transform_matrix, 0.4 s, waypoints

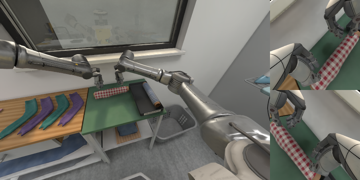R 745 -66 83, -20 -1 -98, 90 39 -19, 16, tips 16 35 134, 25 66 136, 6 67 135, -11 68 131. L 736 94 83, -20 -1 -98, -94 29 19, 17, tips 16 -34 134, 25 -67 136, 7 -67 136, -11 -68 132. Base. Camera 140 -22 510, 74 -20 -64, -26 -97 0
right matrix: -0.385 0.901 -0.201 0.745 0.920 0.391 -0.009 -0.066 0.070 -0.189 -0.980 0.083; gripper: 0.016; thumb: 0.016 0.035 0.134; index: 0.025 0.066 0.136; middle: 0.006 0.067 0.135; ring: -0.011 0.068 0.131
left matrix: -0.282 -0.937 -0.205 0.736 -0.957 0.289 -0.007 0.094 0.066 0.194 -0.979 0.083; gripper: 0.017; thumb: 0.016 -0.034 0.134; index: 0.025 -0.067 0.136; middle: 0.007 -0.067 0.136; ring: -0.011 -0.068 0.132
base: 0.000 0.000 0.000

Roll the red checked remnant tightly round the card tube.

right matrix: -0.385 0.900 -0.205 0.711 0.920 0.391 -0.009 -0.070 0.072 -0.193 -0.979 0.057; thumb: 0.016 0.034 0.134; middle: 0.006 0.067 0.136; ring: -0.011 0.067 0.132
left matrix: -0.282 -0.937 -0.207 0.702 -0.957 0.290 -0.008 0.091 0.067 0.196 -0.978 0.057; thumb: 0.016 -0.035 0.134; index: 0.024 -0.067 0.136; middle: 0.007 -0.067 0.135; ring: -0.011 -0.067 0.132
